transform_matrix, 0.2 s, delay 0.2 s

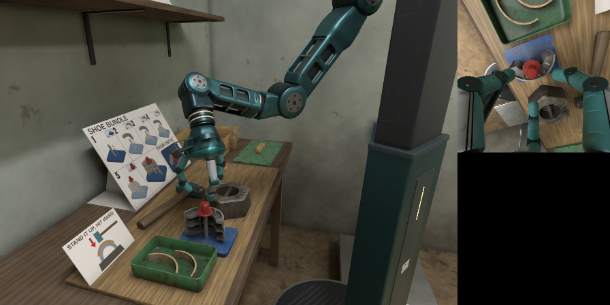R 141 486 166, 1 3 -100, 96 -26 0, 63, tips 0 -40 152, 35 20 152, -35 20 152. Base. Camera -413 839 501, 74 -58 -35, -62 -79 -2
matrix: 0.264 0.965 0.012 0.141 0.964 -0.264 0.030 0.486 0.032 0.004 -0.999 0.166; gripper: 0.063; thumb: 0.000 -0.040 0.152; index: 0.035 0.020 0.152; middle: -0.035 0.020 0.152
base: 0.000 0.000 0.000

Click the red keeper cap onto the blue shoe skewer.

matrix: 0.423 0.904 0.069 0.171 0.889 -0.428 0.163 0.430 0.177 -0.008 -0.984 0.180; gripper: 0.064
